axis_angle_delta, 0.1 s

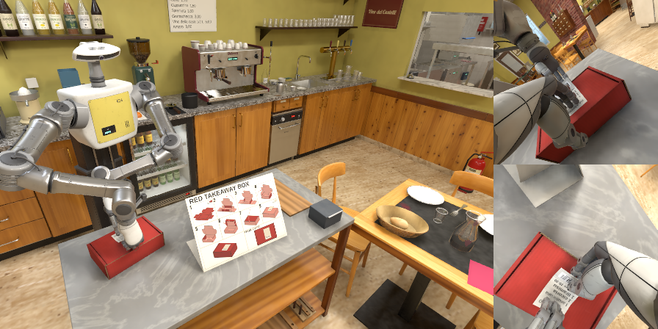R 549 -308 901, -70 12 -71, 70 -11 -71, 0, tips 17 40 134, 24 55 134, 7 56 135, -11 53 131. L 434 -286 884, 15 -5 -99, -93 33 -16, 63, tips 12 -11 134, 25 -91 135, 6 -90 134, -12 -92 131. Base. Camera 1375 -785 1723, -45 75 -49, 85 53 3

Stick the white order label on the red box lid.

right position: 0.1 0.0 0.0; gripper: 1.3; thumb: -0.1 -0.7 -0.1; index: 0.1 1.2 0.0; middle: 0.0 0.9 -0.1; ring: 0.0 0.8 0.0
left position: 0.0 0.0 -0.6; rotation: 0.40 0.92 -0.06 1.2; gripper: 6.6; thumb: 0.0 0.1 0.0; index: 0.0 0.0 0.0; middle: 0.1 -0.5 0.3; ring: 0.0 0.0 0.0
base: 0.0 0.0 0.0
